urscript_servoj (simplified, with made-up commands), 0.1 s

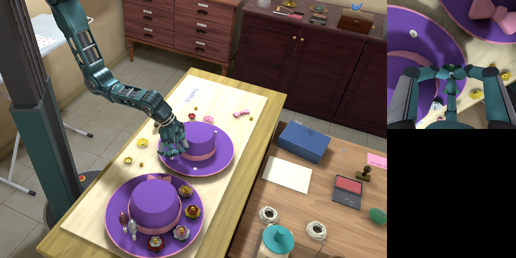R joints 43 16 88 16 -66 156, 431 -290 68, 0 0 -100, -93 36 0, 12, tips 0 -14 136, 12 7 137, -12 7 137. Torso joints 837. Base. Camera 351 -1162 1001, 13 72 -68, 99 -13 5
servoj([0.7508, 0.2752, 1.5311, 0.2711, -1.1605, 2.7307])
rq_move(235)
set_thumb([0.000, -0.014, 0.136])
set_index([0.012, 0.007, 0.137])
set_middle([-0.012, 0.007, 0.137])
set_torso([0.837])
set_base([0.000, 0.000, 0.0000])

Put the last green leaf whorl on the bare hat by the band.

servoj([0.7513, 0.2703, 1.4805, 0.2791, -1.1050, 2.7124])
rq_move(255)
set_thumb([0.000, -0.009, 0.133])
set_index([0.005, 0.003, 0.132])
set_middle([-0.005, 0.003, 0.131])
set_base([0.000, 0.000, -0.0005])
